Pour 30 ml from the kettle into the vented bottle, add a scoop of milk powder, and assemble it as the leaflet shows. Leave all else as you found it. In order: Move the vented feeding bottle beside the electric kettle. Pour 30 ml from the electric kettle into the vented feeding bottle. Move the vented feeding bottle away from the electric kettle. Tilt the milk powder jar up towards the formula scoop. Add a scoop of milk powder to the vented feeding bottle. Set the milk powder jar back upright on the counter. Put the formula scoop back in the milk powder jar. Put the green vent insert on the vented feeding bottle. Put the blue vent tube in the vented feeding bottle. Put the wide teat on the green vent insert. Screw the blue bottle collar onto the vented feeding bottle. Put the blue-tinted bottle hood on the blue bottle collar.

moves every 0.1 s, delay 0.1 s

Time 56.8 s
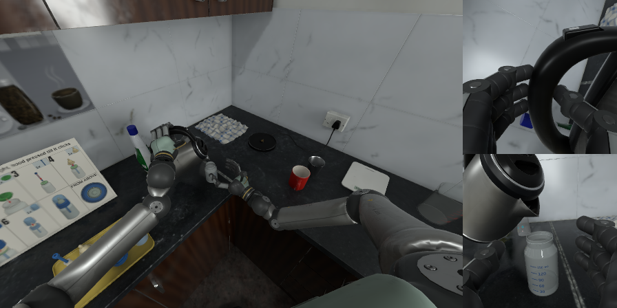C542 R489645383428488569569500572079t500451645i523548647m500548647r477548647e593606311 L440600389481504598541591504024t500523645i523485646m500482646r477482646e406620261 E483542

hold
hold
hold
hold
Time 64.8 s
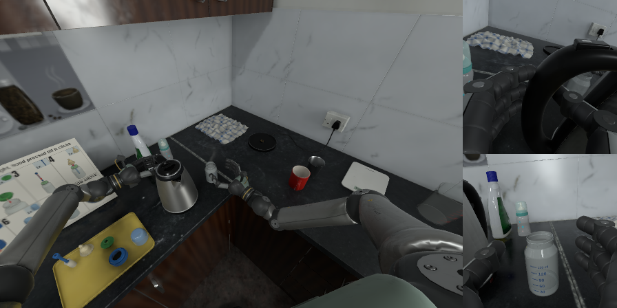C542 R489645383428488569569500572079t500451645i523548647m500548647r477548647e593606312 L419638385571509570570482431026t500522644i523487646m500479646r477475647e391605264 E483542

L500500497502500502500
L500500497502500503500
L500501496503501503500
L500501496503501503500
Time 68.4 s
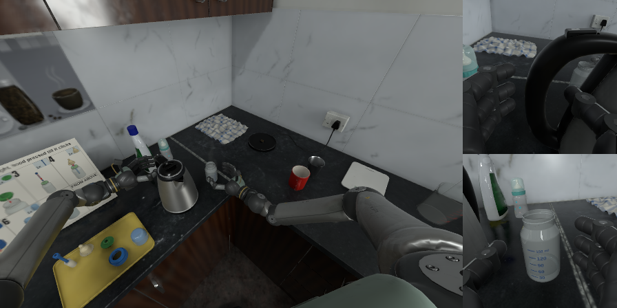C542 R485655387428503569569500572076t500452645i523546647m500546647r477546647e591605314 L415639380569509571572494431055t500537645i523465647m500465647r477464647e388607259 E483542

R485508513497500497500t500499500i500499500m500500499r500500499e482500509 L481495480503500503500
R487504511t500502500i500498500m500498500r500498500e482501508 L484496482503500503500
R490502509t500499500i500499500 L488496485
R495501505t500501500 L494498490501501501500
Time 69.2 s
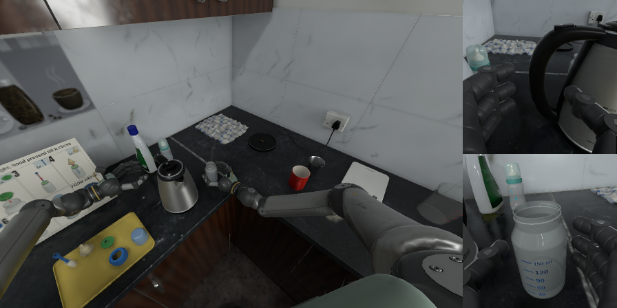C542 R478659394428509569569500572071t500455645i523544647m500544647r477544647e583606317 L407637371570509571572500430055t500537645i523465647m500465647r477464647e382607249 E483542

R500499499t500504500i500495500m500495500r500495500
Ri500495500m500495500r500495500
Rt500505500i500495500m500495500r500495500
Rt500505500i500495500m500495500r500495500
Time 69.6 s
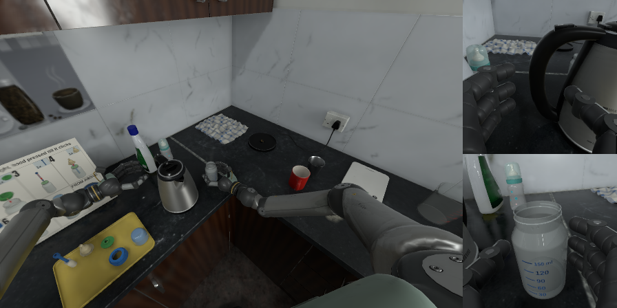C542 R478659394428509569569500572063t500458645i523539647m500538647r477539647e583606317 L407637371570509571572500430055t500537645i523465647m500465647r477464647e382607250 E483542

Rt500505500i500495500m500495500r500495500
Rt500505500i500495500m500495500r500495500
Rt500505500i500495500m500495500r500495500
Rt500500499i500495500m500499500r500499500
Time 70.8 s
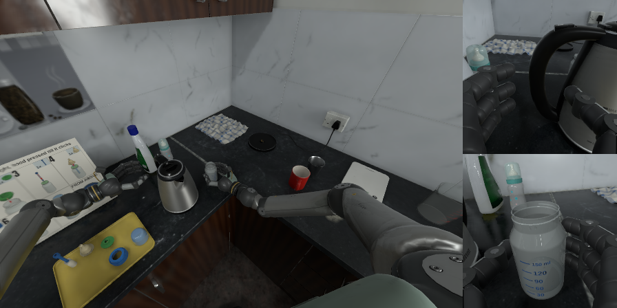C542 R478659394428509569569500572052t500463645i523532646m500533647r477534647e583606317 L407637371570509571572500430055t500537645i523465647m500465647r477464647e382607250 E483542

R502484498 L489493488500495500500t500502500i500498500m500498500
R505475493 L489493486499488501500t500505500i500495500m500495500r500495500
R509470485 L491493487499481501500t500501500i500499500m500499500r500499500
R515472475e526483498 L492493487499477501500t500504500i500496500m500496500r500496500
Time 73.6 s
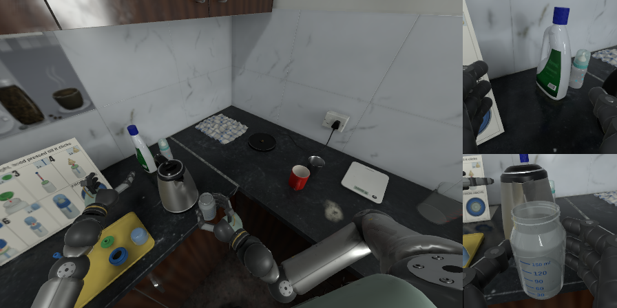C542 R481637334434510575575500566052t500463645i523532646m500534647r477534647e596615302 L389629356477514596597500523112t500566645i523436647m500437647r477436647e407634211 E483542

B499510509
B498521519
B496532528
B495542536
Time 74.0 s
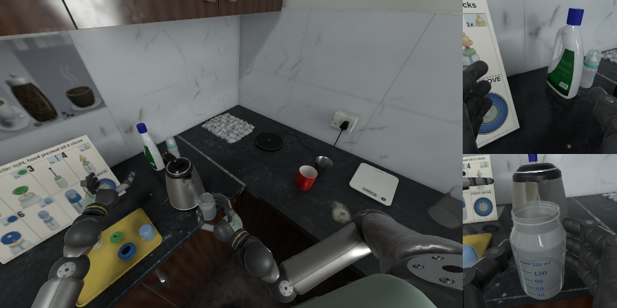C542 R480637333434509574575500566052t500463645i523532646m500534647r477534647e596614301 L388628356477514596597501523112t500566645i523436647m500437647r477436647e406634212 E483542

B494550544
B492557550
B491561553
B491564556
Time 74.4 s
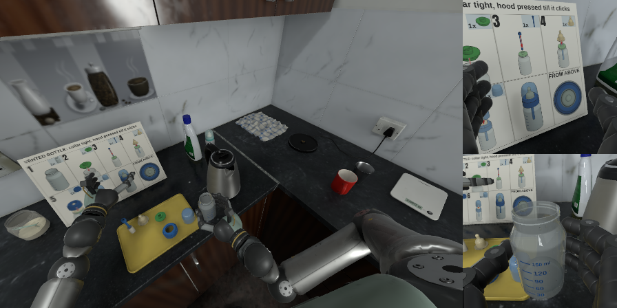C542 R481637333434510575575500566052t500463645i523532646m500534647r477534647e596614302 L389629356477514596597500523112t500566645i523436647m500437647r477436647e407634211 E483542

B491565558
B491563556
B491561554
B493555548
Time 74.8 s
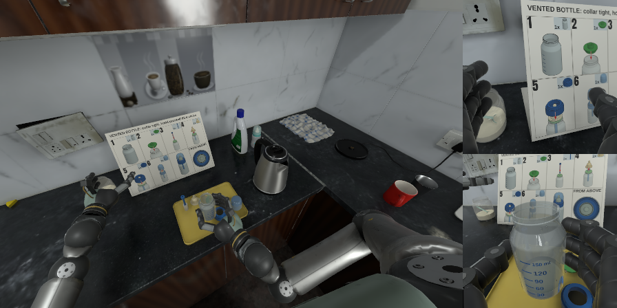C542 R481637333434510575575500566052t500463645i523532646m500534647r477534647e601614301 L389629356477514596597500523112t500566645i523436647m500437647r477436647e410634214 E483542

B494548542
R504500500500500501500 L504498501 B495540536
B496531528
B498520518
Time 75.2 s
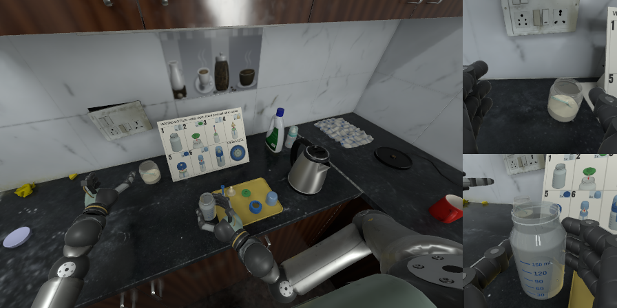C542 R482637334434509575575500566052t500463645i523532646m500534647r477534647e600615302 L389629357478514596597500523112t500566645i523436647m500437647r477436647e409634214 E483542

B499509508
hold
hold
hold
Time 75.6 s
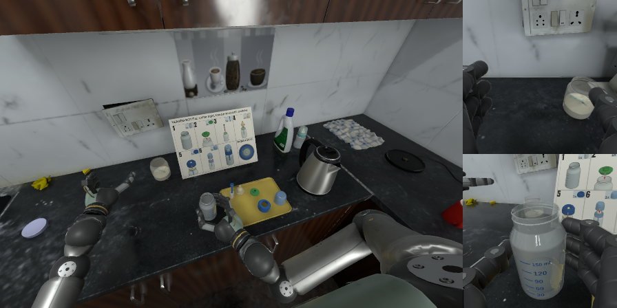C542 R482637334434509575575500566052t500463645i523532646m500534647r477534647e596614302 L389629357478514596597500523112t500566645i523436647m500437647r477436647e407634212 E483542

hold
hold
hold
hold
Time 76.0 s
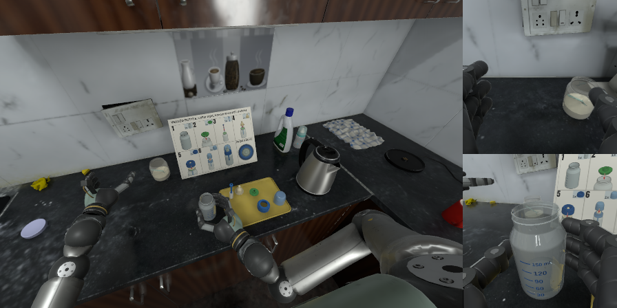C542 R481637334434509575575500566052t500463645i523532646m500534647r477534647e596615302 L389629356477514596597500523112t500566645i523436647m500437647r477436647e407634212 E483542

hold
E505504
E523518
E546537
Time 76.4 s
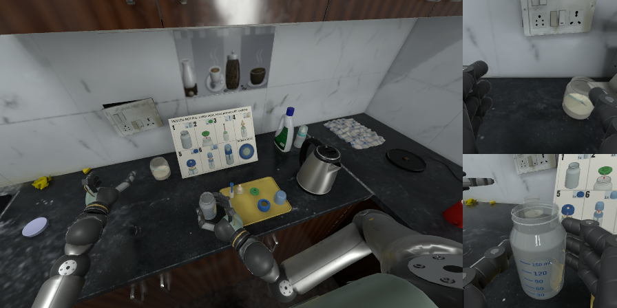C543 R482637334435509575576500565052t500463645i523532646m500534647r477534647e597614301 L390629358479514597598500522112t500566645i523436647m500437647r477436647e406634213 E484543

E559547
E550540
hold
hold
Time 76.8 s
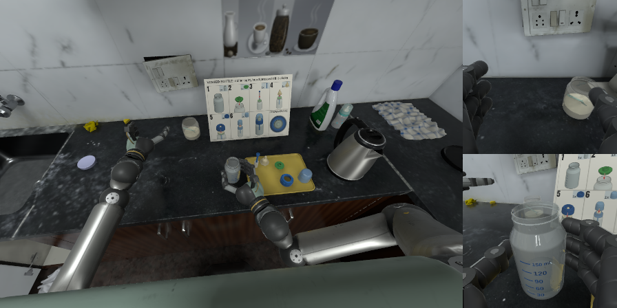C553 R505634337453509588588500547052t500463645i523532646m500534647r477534647e610611281 L420625381500514599600500500112t500566645i523436647m500437647r477436647e405631236 E496553

hold
hold
hold
hold
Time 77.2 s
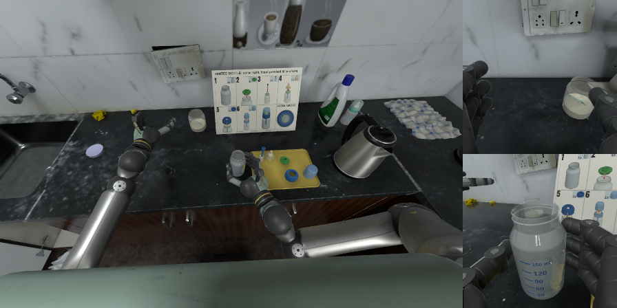C554 R508633338455509589589500545052t500463645i523532646m500534647r477534647e611611278 L424625383502514599600500497112t500566645i523436647m500437647r477436647e405630238 E498554

R499500500 L502500500
R494505505 L509505503
R488510511 L518512507
R481517517500499500500 L527518511500499500500
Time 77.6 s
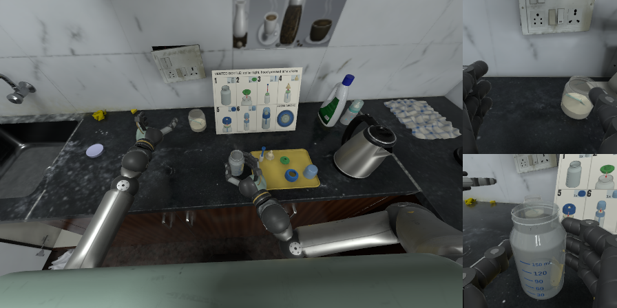C554 R506635340455509589589500545052t500463645i523532646m500534647r477534647e610611279 L427627384503514599600500497112t500566645i523436647m500437647r477436647e406631239 E498554

R476522522 L532521513
R476524523501499500500 L534523514
R478523519e476507512 L534522514501499500500
R485521511500499500500 L534522513
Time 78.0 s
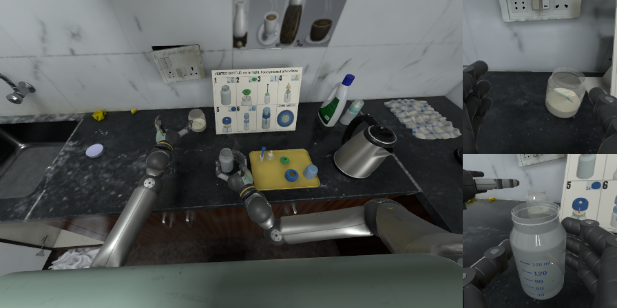C554 R496645349454508588589500546052t500463645i523532646m500534647r477534647e600616283 L441637390501514599600500499112t500566645i523436647m500437647r477436647e418635245 E498554

R494518504 L533521512500499500500
R499514500 L529519511e522501516
R501510499 L523515508e516499514
R500505499 L512508504e510499509
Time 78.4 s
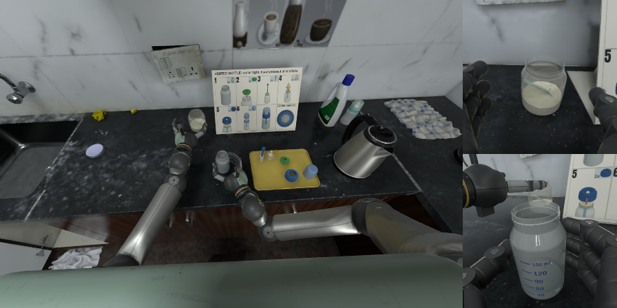C554 R493652351453508588588500547052t500463645i523532646m500534647r477534647e594618284 L454646396500514599600500500112t500566645i523436647m500437647r477436647e430636251 E498554

Le504500504
hold
hold
hold
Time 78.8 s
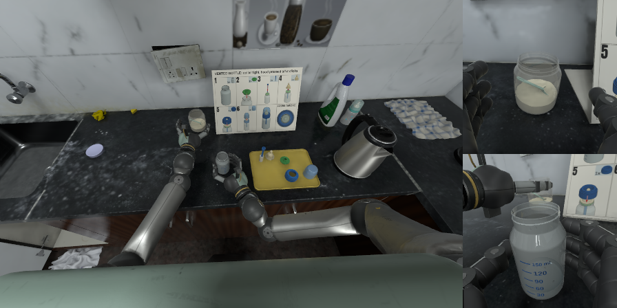C554 R493653351453509588588500547052t500463645i523532646m500534647r477534647e594618284 L456648397500514599600500500112t500566645i523436647m500437647r477436647e432636253 E498554

hold
R500500499
R500502499
R500504499
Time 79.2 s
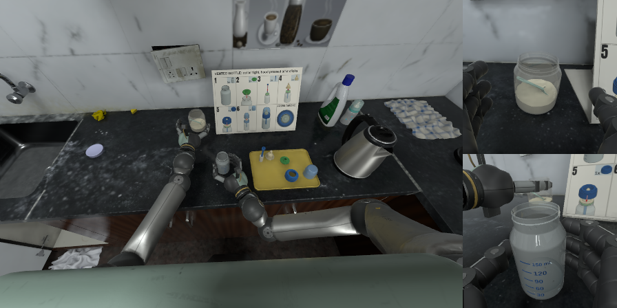C554 R493654351453509588588500547052t500463645i523532646m500534647r477534647e594618284 L456648397500514599600500500112t500566645i523436647m500437647r477436647e432636253 E498554

R500504499
R500504499
R500499499
hold
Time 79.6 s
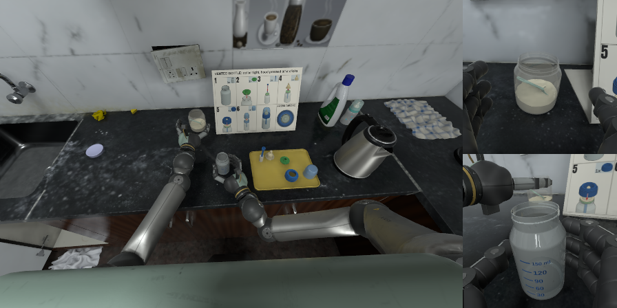C554 R493655352453508588588500547052t500463645i523532646m500534647r477534647e593619283 L456648397500514599600500500112t500566645i523436647m500437647r477436647e432636253 E498554

hold
hold
hold
hold
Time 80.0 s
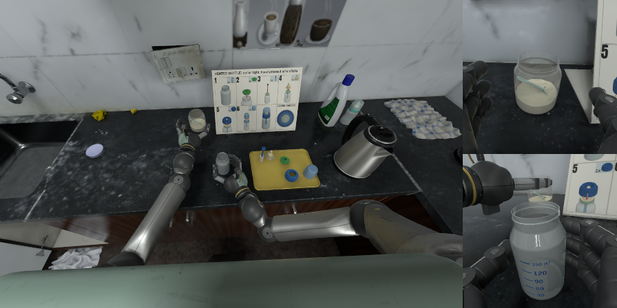C554 R493655351453509588588500547052t500463645i523532646m500534647r477534647e593619283 L456648397500514599600500500112t500566645i523436647m500437647r477436647e432636253 E498554

Rt500509499 L500506507t500498500r500501500
Rt500504500i500498500m500497500r500498500 L500514516t500496500i500503500m500502500r500503500
Rt500499500i500501500m500501500r500501500 L499518524i500501500m500501500r500501500
L499520528t500493501i500503500m500503500r500503501
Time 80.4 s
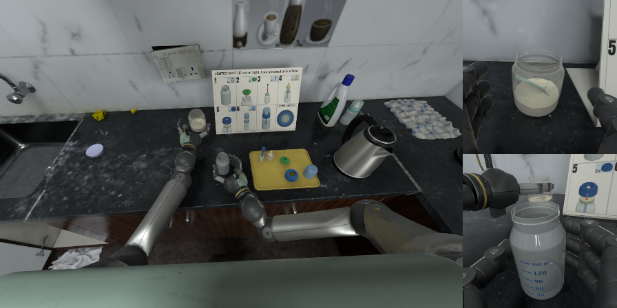C554 R493655352453509588588500547053t500463645i523532647m500534647r477534647e593619283 L456652402500514599600500500109t500564645i523437647m500437647r477438647e434636257 E498554

Ri500501500m500501500r500501500 L499515527t500499500i500501500m500501500r500503500
Rt500499500i500501500m500501500r500501500 L500508524t500498500i500504500m500504500r500505500
Rt500498500i500502500m500502500r500502500 L500503520t500499500i500504500m500504500
Rt500494500i500507500m500506500r500506500 L500501515t500498500
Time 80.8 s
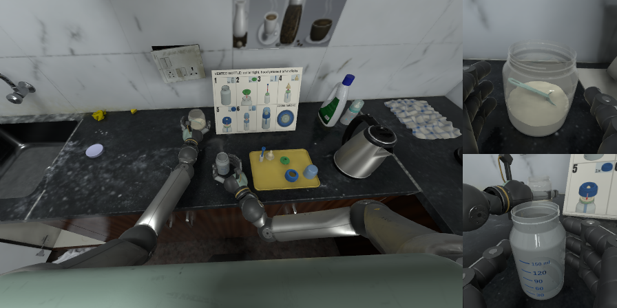C554 R493655351453509588588500547056t500461645i523533647m500535647r477535647e593619283 L456658414500514599600500500103t500561646i523440647m500440647r477442647e438632269 E498554

Rt500491500i500511500m500509500r500509500 L500500507t500499500i500501500m500501500r500501500
Rt500490500i500512500m500511500r500511500 Lt500493500i500503500m500503500r500504500
Rt500493500i500509500 Lt500500499i500501500m500501500r500501500
Lt500499500i500501500m500501500r500501500
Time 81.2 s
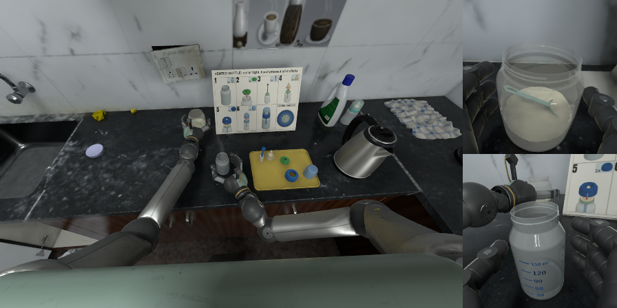C554 R493655351453509588588500547076t500452645i523545647m500546647r477546647e593619283 L456659417500514599600500500096t500557646i523443647m500444647r477445647e439629273 E498554

Lt500494500i500504500m500504500r500504500
Lt500499500i500502500m500502500r500503500
Lt500497500i500504500m500504500r500505500
Lt500498500i500504500m500504500r500505500
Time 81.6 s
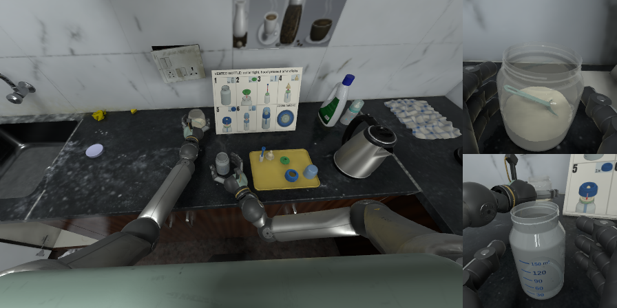C554 R493655351453509588588500547079t500451645i523547647m500547647r477547647e593619283 L456659417500514599600500500092t500555645i523445647m500446647r477447647e439629273 E498554

Li500504500m500504500r500505500
Lt500497500i500504500m500504500r500505500
Lt500497500i500504500m500505500r500505500
Lt500497500i500505500r500505500
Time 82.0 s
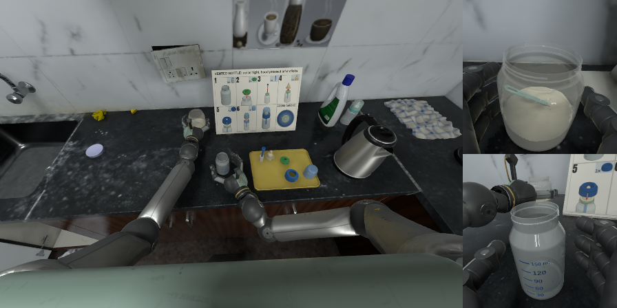C554 R493655351453509588588500547079t500451645i523547647m500547647r477547647e593619283 L456659417500514599600500500085t500553645i523450647m500450647r477452647e439629273 E498554

Lt500497500i500505500m500505500r500505500
Lt500499500i500505500m500505500r500499500
Lt500501500i500505500m500505500r500499500
Lt500496500i500501500m500501500r500502500
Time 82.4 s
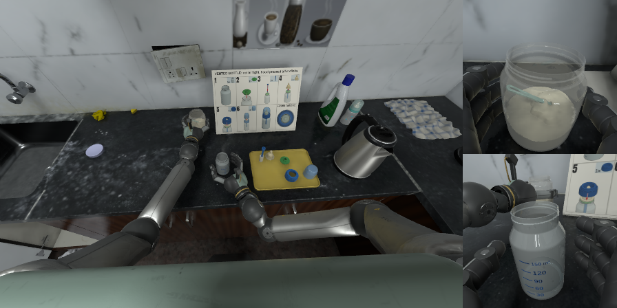C554 R493655351453509588588500547079t500451645i523547647m500547647r477547647e593619283 L456659417500514599600500500080t500553645i523454647m500455647r477454647e439629273 E498554

Lt500488500i500503500m500503500r500506500
Lt500481499i500506500m500506500r500509500
Lt500481499i500508500m500508500r500509500
R501499497 Lt500480498i500510499m500510499r500511499
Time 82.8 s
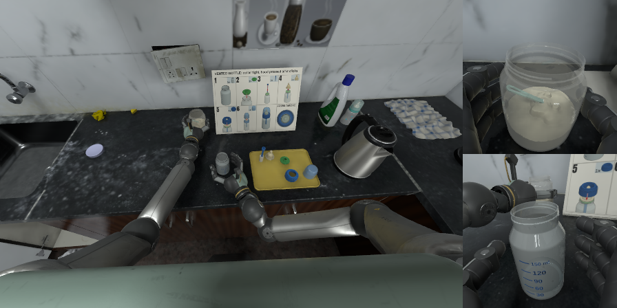C554 R493655351453509588588500547079t500451645i523547647m500547647r477547647e593619283 L456659417500514599600500500078t500550645i523454647m500455647r477456647e439630273 E498554

R505496490
R510492481
R514487472 Li500511499m500510499
R516483467e519496489
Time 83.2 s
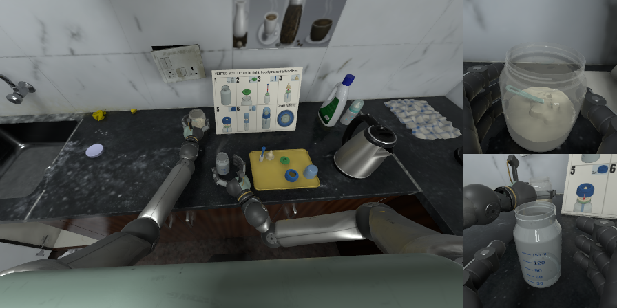C554 R496653346453509588588500547079t500451645i523547647m500547647r477547647e596619281 L456659417500514599600500500077t500550645i523455646m500455646r477456646e439629273 E498554

R514475471e518493493
R511468478e518494489
R508469485e516497485
R506474489
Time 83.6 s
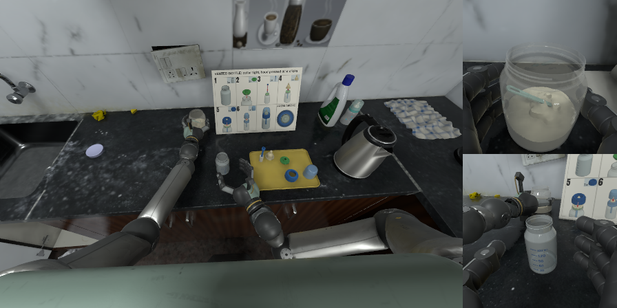C554 R502642334453509588588500547079t500451645i523547647m500547647r477547647e605617276 L456659417500514599600500500077t500551645i523455646m500456646r477456646e439630273 E498554

R502485494
R500495498
hold
hold
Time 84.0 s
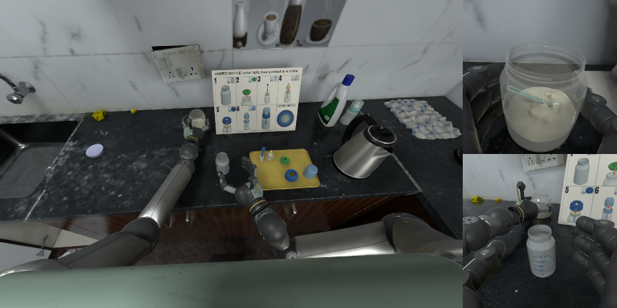C554 R503636333453509588588500547079t500451645i523547647m500547647r477547647e608616273 L456659417500514599600500500077t500551645i523455646m500456646r477456646e439629273 E498554

hold
hold
hold
hold
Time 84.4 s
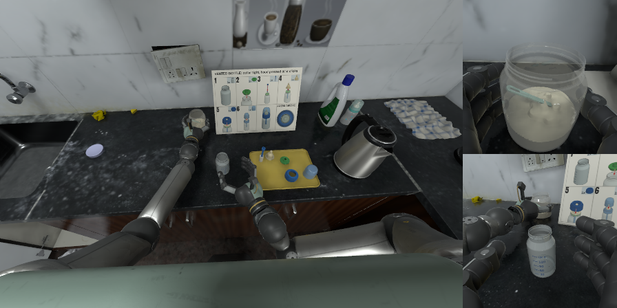C554 R503636333453509588588500547079t500451645i523547647m500547647r477547647e608616273 L456659417500514599600500500077t500551645i523455646m500456646r477456646e439629273 E498554

hold
hold
hold
hold
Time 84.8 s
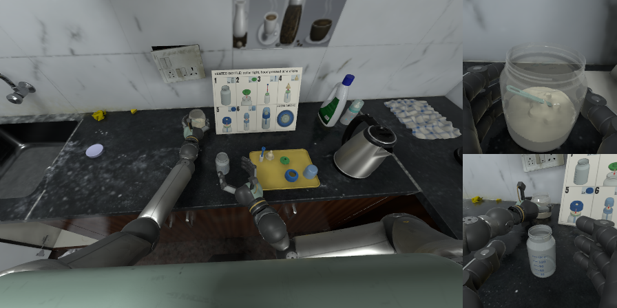C554 R503636333453509588588500547079t500451645i523547647m500547647r477547647e608616273 L456659417500514599600500500077t500551645i523455646m500456646r477456646e439629273 E498554

hold
hold
hold
hold
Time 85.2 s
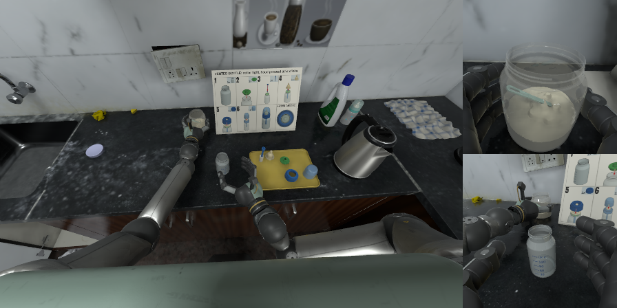C554 R503636333453509588588500547079t500451645i523547647m500547647r477547647e608616273 L456659417500514599600500500077t500551645i523455646m500456646r477456646e439629273 E498554

hold
hold
hold
hold
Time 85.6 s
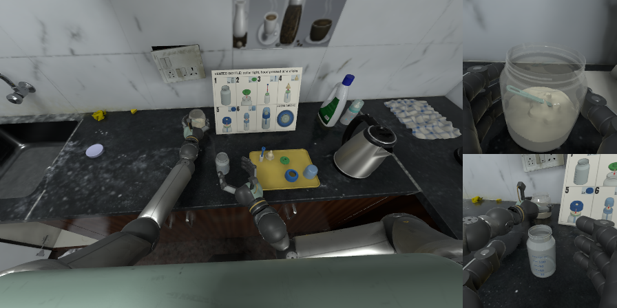C554 R503636333453509588588500547079t500451645i523547647m500547647r477547647e608616273 L456659417500514599600500500077t500551645i523455646m500456646r477456646e439629273 E498554

hold
hold
hold
Ri500501500r500501500
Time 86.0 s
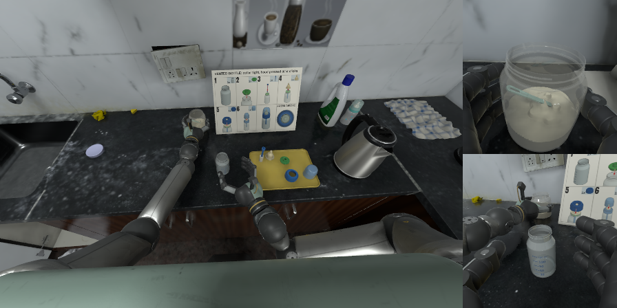C554 R503636333453509588588500547079t500451645i523547647m500547647r477547647e608616273 L456659417500514599600500500077t500551645i523455646m500456646r477456646e439629273 E498554

Rt500495501i500511500m500505501r500511500
Rt500487502i500528497m500514502r500528497
Rt500479501i500541491m500522501r500539492
Rt500481500i500538487m500521499r500537488
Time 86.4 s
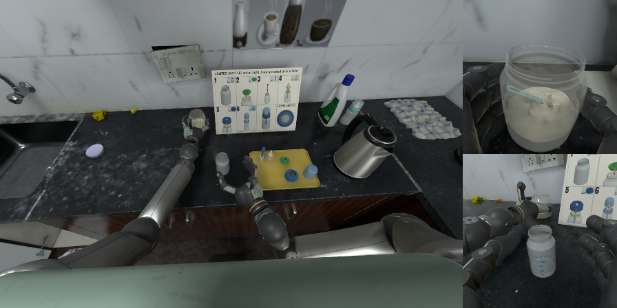C554 R503636333453509588588500547096t500443647i523565646m500557648r477565646e608616273 L456659417500514599600500500077t500551645i523455646m500456646r477456646e439629273 E498554

Ri500529485r500530485
Rt500491498i500517489r500518488
hold
hold
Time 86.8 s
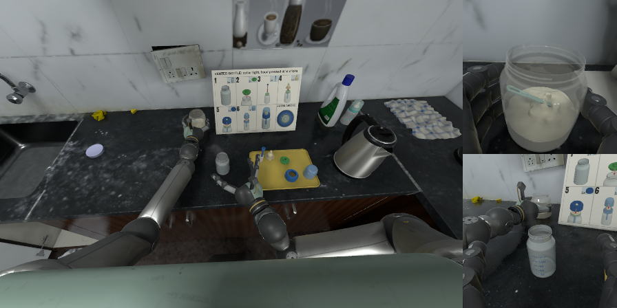C554 R503636333453509588588500547126t500427646i523601630m500573647r477601631e608616273 L456659417500514599600500500077t500551645i523455646m500456646r477456646e439629273 E498554

Rr500503497
Rr500503497
hold
R500495500500500499500t500503500m500498499 L500495498
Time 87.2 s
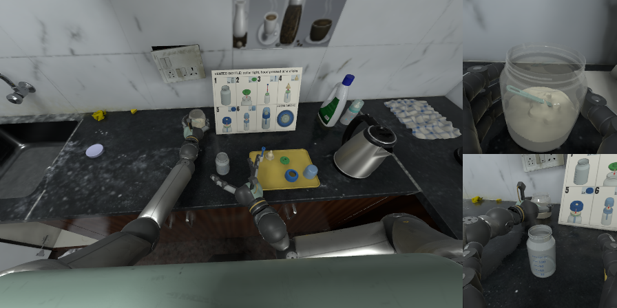C554 R503636333453509588588500547126t500424645i523601630m500573647r477600632e608616273 L456659417500514599600500500077t500551645i523455646m500456646r477456646e439629273 E498554

R502485504501499497500t500507500m500494499r500503497 L500485497
R503480506502498493500t500510500m500491500 L503478492500503500500e489503492
R502484505504497488500t500511500m500490500 L509479480499508499500e480507482
R501489503505496485500t500510500m500490500 L513484468499511499500e476509473
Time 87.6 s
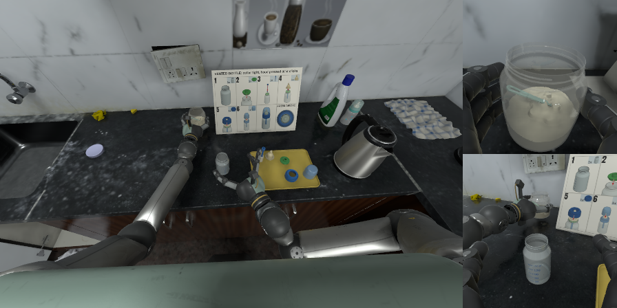C554 R504631335452510587587492549116t500432645i523601630m500566647r477599632e610613275 L457652414504514599600500496077t500551645i523455646m500456646r477456646e437630271 E498554

R501492502506495483500t500508500m500489500 L515489463500513501500e474508471
R501492502506495483500t500506500m500489500 L516492465500514504500e473504476
R500492502505495484500t500506500m500489500 L513494471501513508500
R501492503505495484500t500506499m500489500 L511495476503511512500
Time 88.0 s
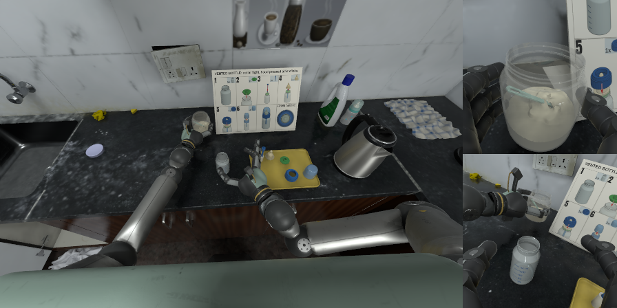C554 R504627336449515585578467553094t500441646i523601630m500553647r477599632e613608278 L464648400522516596597504477077t500551645i523455646m500456646r477456646e426634259 E498554

R501492504506494484500t500507499m500489500 L510496479504510514500
R501492504506494483500t500508499m500488500 L509496480504510514500
R500493504506494484500t500509500m500488500e507482511 L508496481505510513500
R500493504506493485500t500509500m500488500 L507496482505510513500
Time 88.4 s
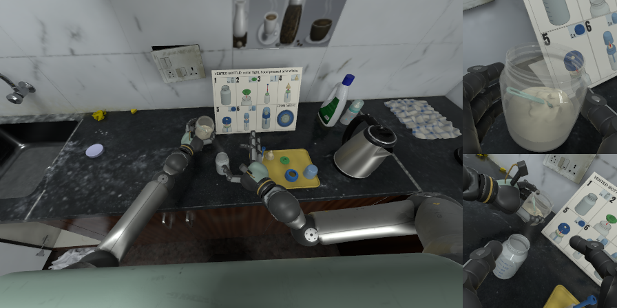C554 R505624339447522582560441555070t500450645i523601630m500538647r477599632e618600283 L469646390534516592588527462077t500551645i523455646m500456646r477456646e414632253 E498554

R500493504507493484500t500509500m500488500 L506497483505509514500
R499494504507493484500t500509500m500488500 L503496487506506515500
R499494505506493485500t500509500m500488500 L500495494507504515500
R500493505506493485500t500510500m500488500 L496494500507501515500
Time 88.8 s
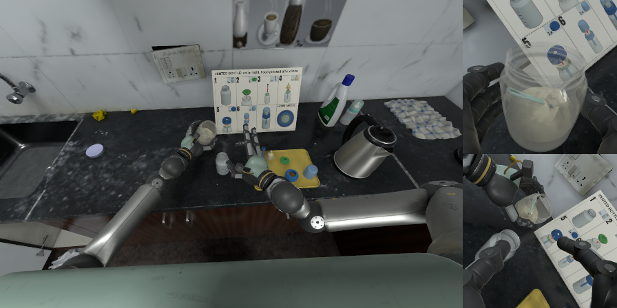C554 R505622341444526579540426553050t500458645i523601630m500526647r477599632e620595285 L471645384540517590577547457077t500551645i523455646m500456646r477456646e409630251 E498554

R499494505507492485500t500511500m500494500 L495494501507500516500
R499495506507492485500t500512500m500495500 L495494501507500516500e491495506
R499495506507492485500t500512500 L495494501507500516500
R498496505507492486500t500512500e504478510 L495493501507500516500
